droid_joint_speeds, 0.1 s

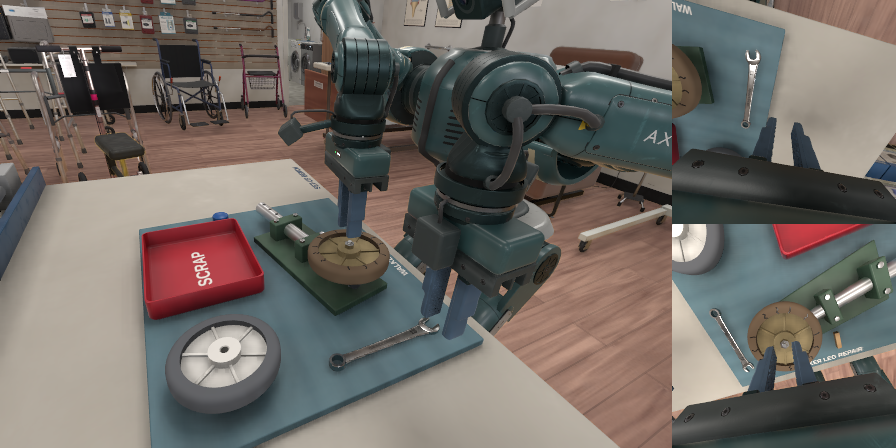R joints 122 -18 -116 66 -45 75 77, 412 155 134, 0 0 -100, -12 -99 0, 23. L joints 111 71 -100 106 99 -97 35, 418 358 135, 0 0 -100, 0 100 0, 22. Torso joints 266. Base. Camera 649 541 382, -42 -76 -48, -89 46 5

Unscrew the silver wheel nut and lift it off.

[-0.08, 0.00, -0.07, 0.12, -0.06, -0.16, 0.06, 0.79, 0.00, 0.00, 0.00, 0.00, 0.00, 0.00, 0.00, 0.80, 0.000, 0.000, 0.000, 0.00]
